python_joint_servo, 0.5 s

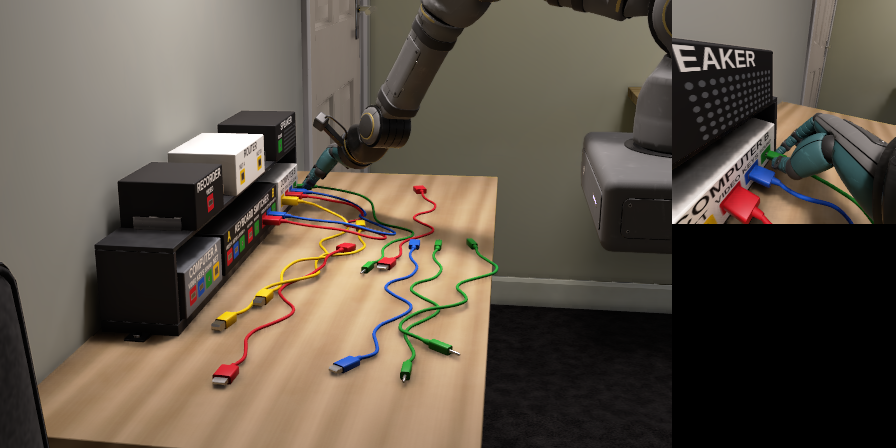R joints 23 70 -10 77 30 -24 45, 598 -333 802, 69 -1 -73, 7 -99 8, 0, tips 11 34 103, 13 49 105, 6 37 53. Torso joints 580. Base. Camera 283 1149 1165, 17 -95 -28, -98 -17 -1
arm.servo_j([0.393, 1.225, -0.175, 1.345, 0.515, -0.420, 0.785])
arm.gripper.move(0.000)
arm.move_thumb(0.011, 0.034, 0.103)
arm.move_index(0.013, 0.049, 0.105)
arm.move_middle(0.006, 0.037, 0.053)
torso.move(0.580)
base.move(0.000, 0.000, 0.000)

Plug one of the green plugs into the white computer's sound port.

arm.servo_j([0.382, 1.235, -0.175, 1.317, 0.526, -0.404, 0.776])
arm.move_thumb(0.018, 0.064, 0.086)
arm.move_index(0.020, 0.017, 0.086)
